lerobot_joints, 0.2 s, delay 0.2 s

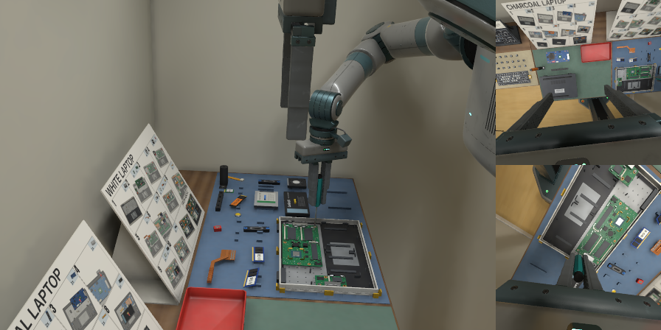R joints 39 76 -74 132 58 -73 127, 354 -391 96, 0 0 -100, 93 38 0, 19. L joints 117 43 -91 117 -64 96 -105, 486 192 513, 0 0 -100, 0 -100 0, 128. Torso joints 874. Base. Camera 550 908 736, -1 -92 -39, -100 0 3
{"right_j1.pos": 39.3, "right_j2.pos": 75.9, "right_j3.pos": -74.1, "right_j4.pos": 131.7, "right_j5.pos": 58.2, "right_j6.pos": -73.3, "right_j7.pos": 126.5, "right_grip.pos": 15, "left_j1.pos": 117.5, "left_j2.pos": 43.0, "left_j3.pos": -91.2, "left_j4.pos": 116.9, "left_j5.pos": -64.1, "left_j6.pos": 96.3, "left_j7.pos": -104.8, "left_grip.pos": 100, "t1.pos": 874.0, "forward.pos": 0.0, "left.pos": 0.0, "turn_left.pos": 0.0}

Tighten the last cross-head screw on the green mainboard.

{"right_j1.pos": 44.6, "right_j2.pos": 76.4, "right_j3.pos": -80.2, "right_j4.pos": 131.9, "right_j5.pos": 58.2, "right_j6.pos": -72.0, "right_j7.pos": 71.0, "right_grip.pos": 0, "left_j1.pos": 117.5, "left_j2.pos": 43.0, "left_j3.pos": -91.2, "left_j4.pos": 116.9, "left_j5.pos": -64.1, "left_j6.pos": 96.4, "left_j7.pos": -104.8, "left_grip.pos": 100, "t1.pos": 873.5, "forward.pos": 0.0, "left.pos": 0.2, "turn_left.pos": 0.0}
